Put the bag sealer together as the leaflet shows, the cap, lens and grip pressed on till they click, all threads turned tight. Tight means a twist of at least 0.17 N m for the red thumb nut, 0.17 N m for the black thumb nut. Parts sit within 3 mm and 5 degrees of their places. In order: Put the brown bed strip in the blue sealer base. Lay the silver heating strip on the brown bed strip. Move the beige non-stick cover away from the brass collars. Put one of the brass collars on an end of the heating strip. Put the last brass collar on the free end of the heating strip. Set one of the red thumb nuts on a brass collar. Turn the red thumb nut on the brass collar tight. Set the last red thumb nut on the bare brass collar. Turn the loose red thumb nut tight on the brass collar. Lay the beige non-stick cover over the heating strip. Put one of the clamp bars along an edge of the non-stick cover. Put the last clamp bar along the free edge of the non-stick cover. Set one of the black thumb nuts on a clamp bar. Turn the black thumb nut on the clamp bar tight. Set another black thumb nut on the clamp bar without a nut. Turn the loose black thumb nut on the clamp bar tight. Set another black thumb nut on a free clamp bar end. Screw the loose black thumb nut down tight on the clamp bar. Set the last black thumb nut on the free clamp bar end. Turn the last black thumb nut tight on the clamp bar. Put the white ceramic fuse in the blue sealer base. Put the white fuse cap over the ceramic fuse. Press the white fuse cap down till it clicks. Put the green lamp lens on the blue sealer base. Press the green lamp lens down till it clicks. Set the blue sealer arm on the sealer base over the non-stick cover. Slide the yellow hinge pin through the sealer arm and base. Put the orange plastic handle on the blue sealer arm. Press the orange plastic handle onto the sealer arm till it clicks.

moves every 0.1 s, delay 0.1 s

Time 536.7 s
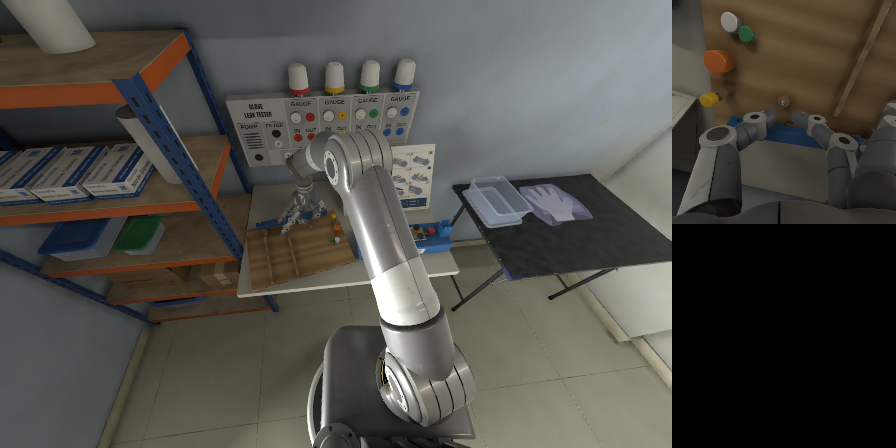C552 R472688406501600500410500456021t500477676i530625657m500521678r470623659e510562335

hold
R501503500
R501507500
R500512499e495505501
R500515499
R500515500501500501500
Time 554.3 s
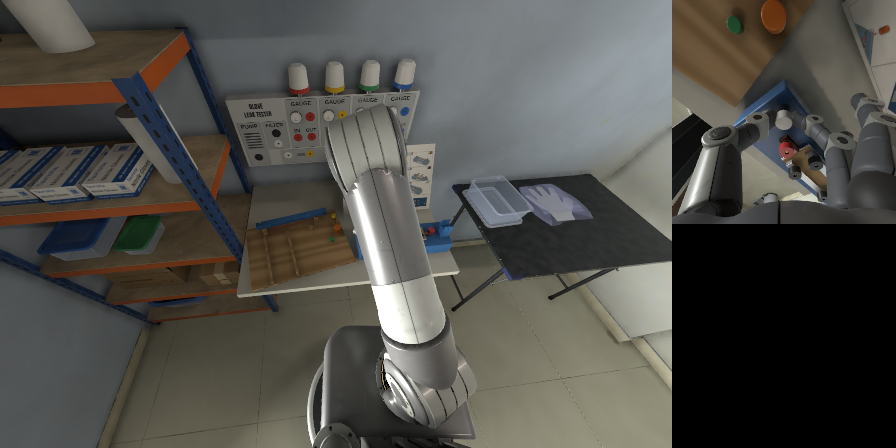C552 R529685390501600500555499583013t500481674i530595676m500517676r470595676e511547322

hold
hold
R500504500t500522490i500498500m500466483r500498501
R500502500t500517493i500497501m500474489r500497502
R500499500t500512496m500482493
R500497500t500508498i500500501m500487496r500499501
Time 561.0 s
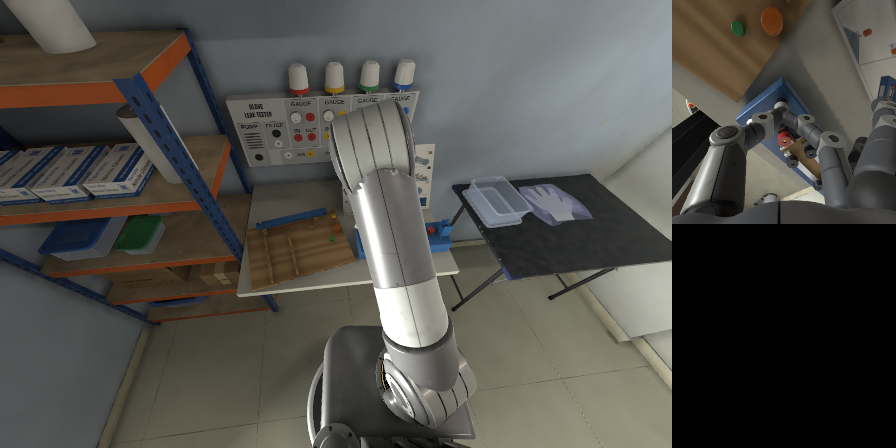C552 R529679391501600502556498583000t500487676i530615665m500506676r470618663e512544319

R498512498t500513495i500496503m500482493r500499501
R498506498t500514495i500494504r500497502
R499499498t500514494i500493505m500481492r500495504
R499496499t500511495i500497502m500484493r500497502
R499495500t500499498i500506496m500499497r500503497
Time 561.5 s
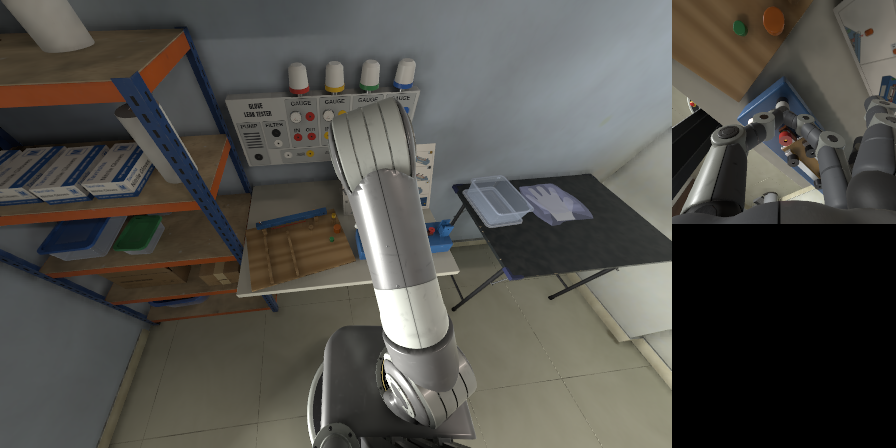C552 R529677390501600501556499583000t500488676i530608670m500506677r470615665e512543317

R500496500t500487500i500513490m500515500r500505496
Rt500483500i500514489m500521501
Rt500485501i500511491
Ri500506495r500505496
Rr500505495
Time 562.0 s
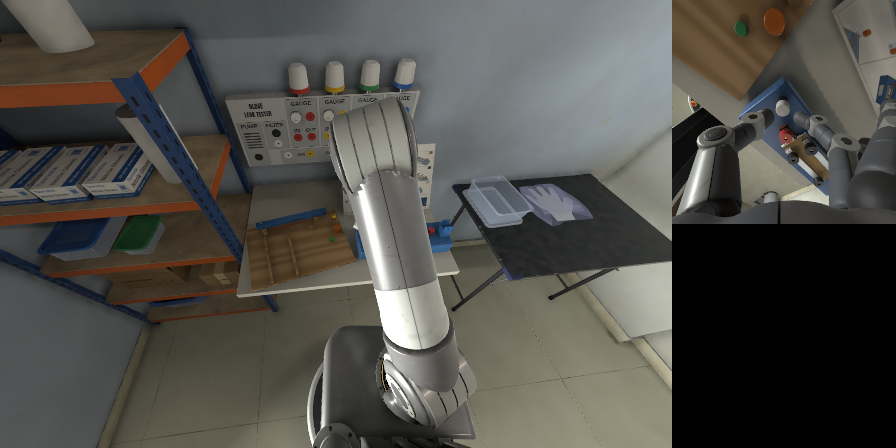C552 R529677390501600501556499583030t500472676i530624657m500526678r470620662e512543317

Rr500505495
Rr500505496
Rr500503497
R500501500r500505496
R500502500r500502498
R500505500
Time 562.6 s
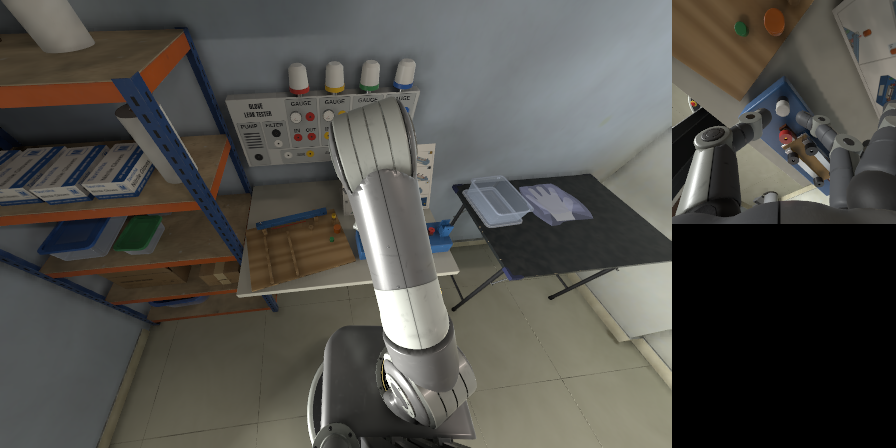C552 R529677390501600501556499583033t500471676i530625657m500527678r470624657e512543317

R500509500
R500512499
R500513499
R499512500t500508500m500495500
R500510500t500510500
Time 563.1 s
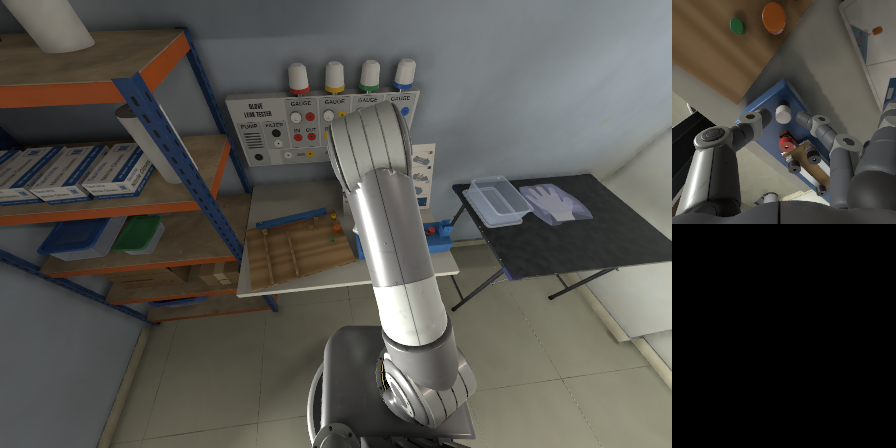C552 R529683390501600500556499583031t500472676i530625657m500526678r470625657e512546320

R500506500t500505500m500495500
R500503500t500505500m500495500
Rt500499500m500495500
Rt500502499i500499500m500498499
Rt500503499i500495504m500497499r500495504
R500500500t500505499i500493506m500497499r500493506
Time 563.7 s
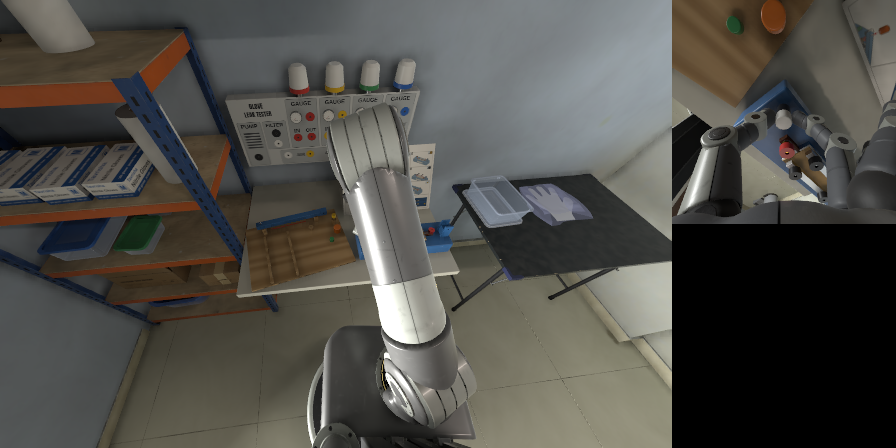C552 R529685390501600500556499583019t500478676i530623658m500520678r470624657e512546321

Ri500495504r500493506
Ri500494505r500492506
Ri500493505m500496499
Rr500495504
Ri500495503r500497502
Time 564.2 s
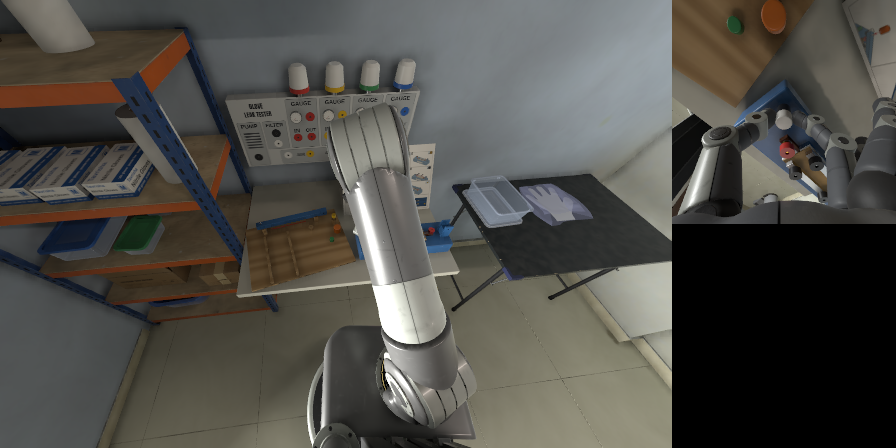C552 R529685390501600500556499583018t500479676i530614665m500520678r470614666e512546321

hold
hold
R500498500
R500497500
R500496500
R500496500
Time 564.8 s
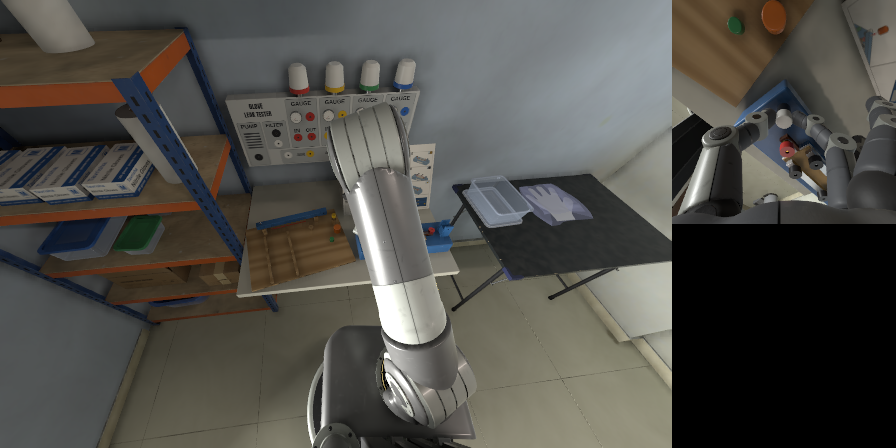C552 R529684390501600501556499583017t500479676i530610668m500519678r470611667e512546320

R501497500
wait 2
Rt500503499m500498499r500499500
Rt500501500m500499500r500499500
Rt500499500m500501500r500501500
Rt500498500m500502500r500501500
R500499500t500497500m500504500
Rt500496500m500505500
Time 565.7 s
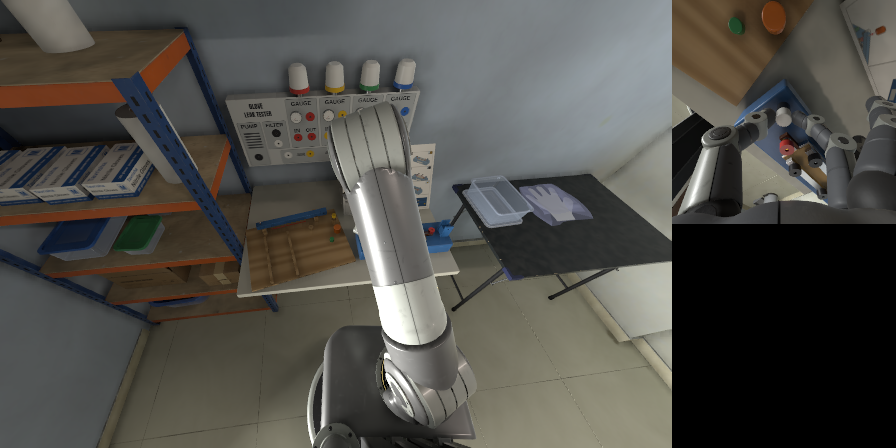C552 R529683390501600501556499583020t500477677i530610668m500521678r470612667e512546320

Rt500493500i500507495m500507500r500506495
R500500500i500510493r500510493
Rt500496499i500511492r500511492
Rr500507494
Ri500505496r500503497
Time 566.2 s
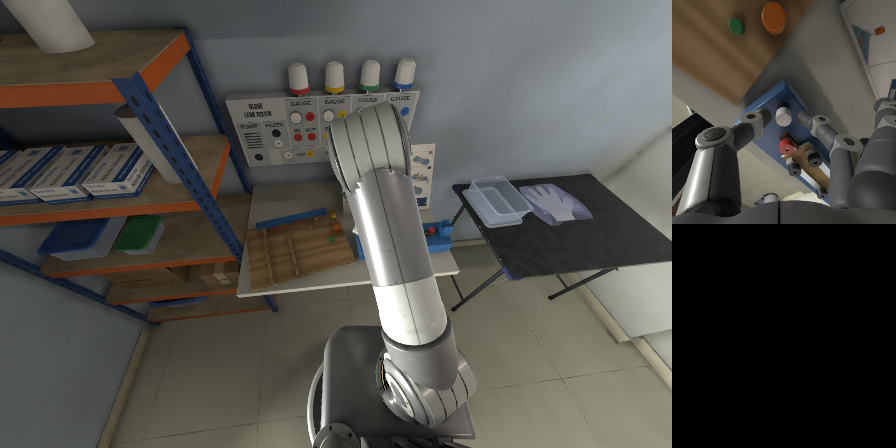C552 R529683390501600501556499583034t500470676i530620660m500528678r470622660e512546320

Rr500502498
hold
Ri500501499r500501499
hold
R500499500
R500496500
R500492500500501500500e497497496
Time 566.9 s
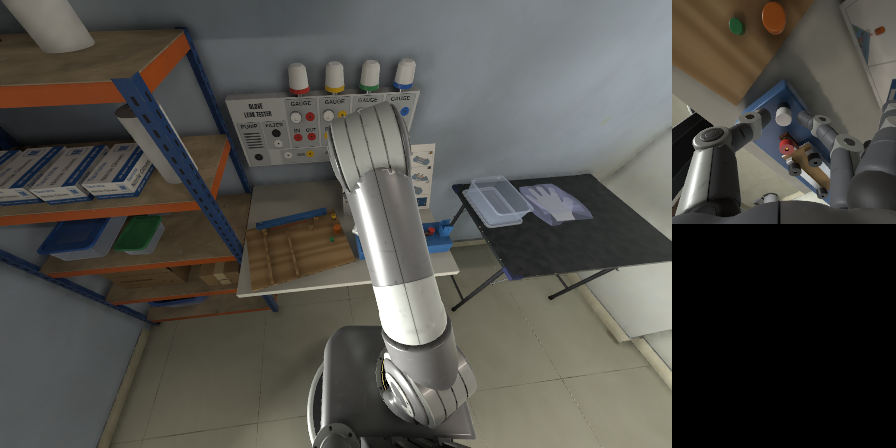C552 R529682390501600501556499583035t500470676i530624657m500528678r470624657e512545320

R498486500500504500500e495495492
R494481500500509500500m500499500
R489479500500517500500t500503500i500498502m500495499r500498502
R483481500500525500500t500502500i500501500m500498500r500501500
R478486500499532500500t500503500i500498502m500496499r500498502
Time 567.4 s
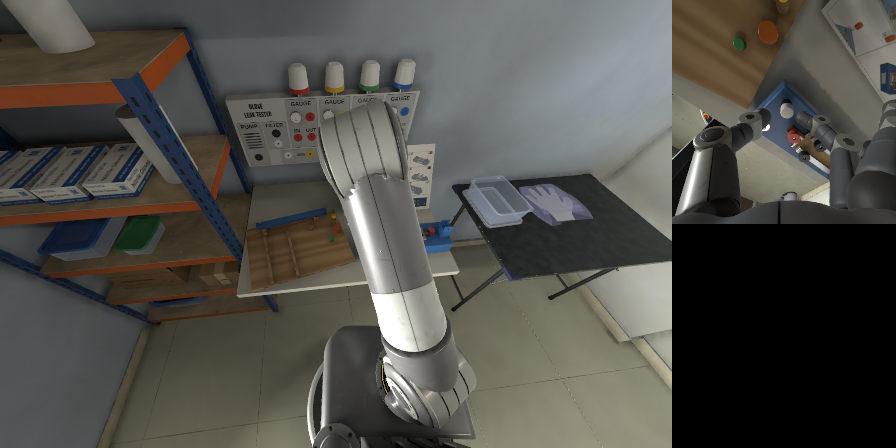C552 R524673390501600501576499566031t500471676i530624657m500525678r470624657e507543313

R473492499499537501500t500501500i500501499m500501500r500501499
R471497500500538501500
R471500500500538500500t500499500
R473505499500538500500e468516494
R475510500500539500500
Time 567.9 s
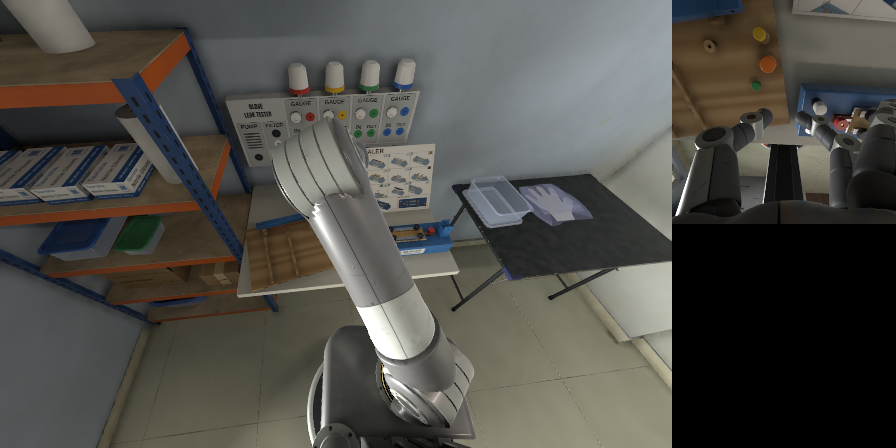C552 R509671390500600500600500498031t500472676i530622660m500526678r470622659e492548309

R478516500500539500500
R482522500500538500500
R485525500500537501500
R486526500501536501500
R489524500501531500500
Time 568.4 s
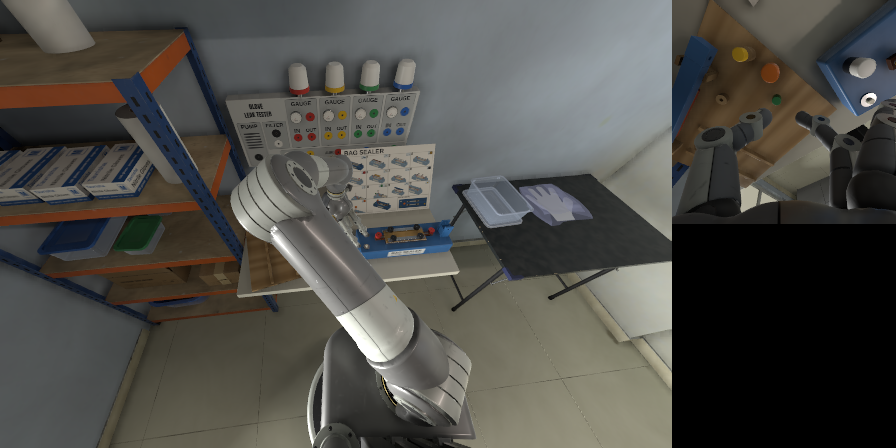C552 R499683390500600500572500431031t500472676i530622659m500526678r470622659e477562309

R491521499500523500500
R494515500500515500500
R497510500500508500500
hold
hold
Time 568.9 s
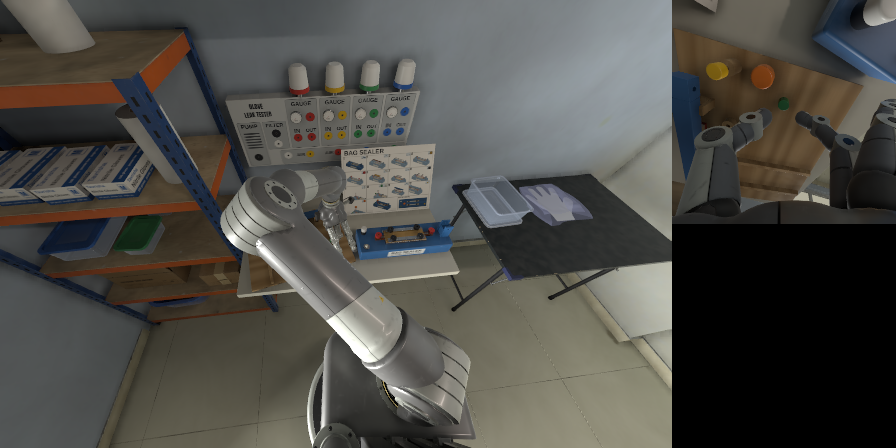C552 R496691389500600499551499414031t500472676i530622659m500526678r470622659e471569310

hold
R500503500
R500508500
R500513500501500500500
R501516500
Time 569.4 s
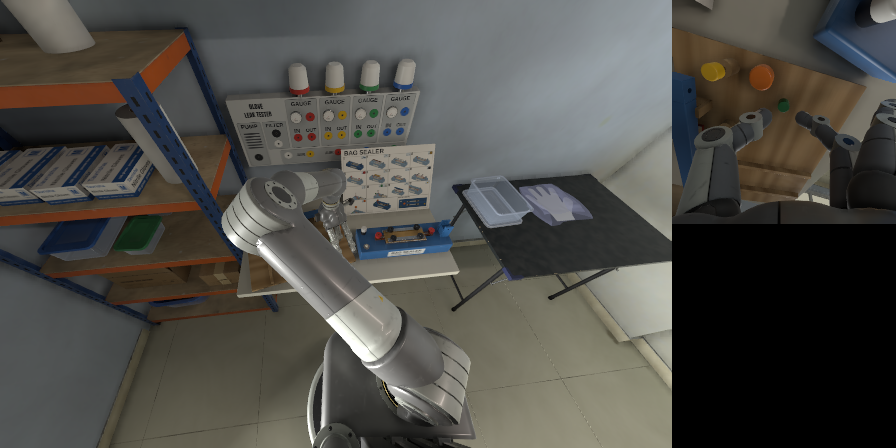C552 R496694389500600500552500414031t500472676i530622659m500526678r470622659e471571310

R501516499
R500514500
R500509500
R501505500
hold
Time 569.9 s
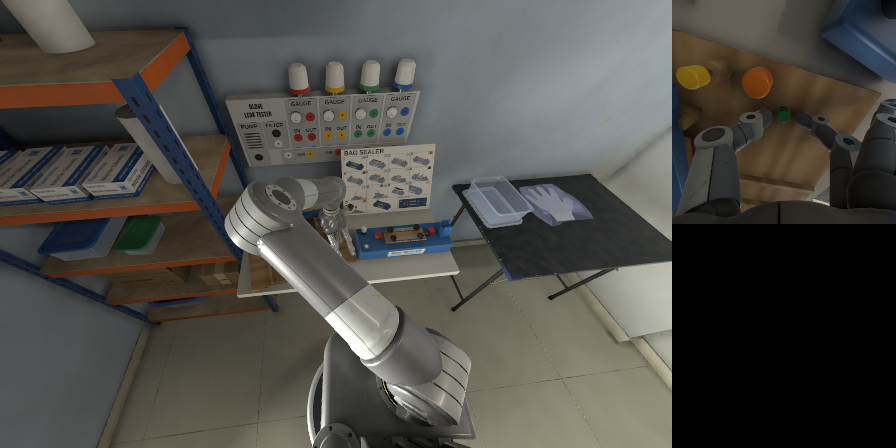C552 R496701389500600500552500414031t500472676i530622659m500526678r470622659e470575313

R500501500
Rt500504500m500497500
Rt500507500m500493500
Rt500503499i500502498m500496499r500502498
Rt500502500i500503497m500498500r500503497
Rt500504500m500496500
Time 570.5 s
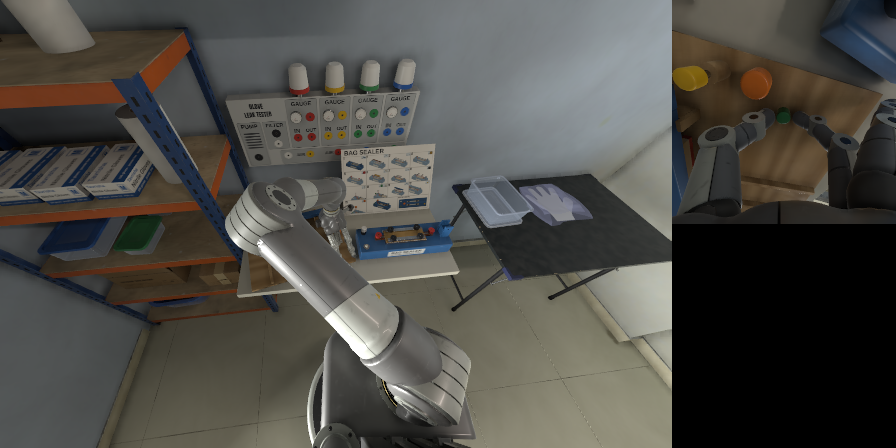C552 R496701389500600500552500414022t500476675i530621660m500521677r470622660e470575313

Rm500497501r500503497
Rm500496500
Rt500500501i500503497m500499500
Rt500503499i500502498m500494498r500502498
Rt500507497i500498502m500489495r500498501
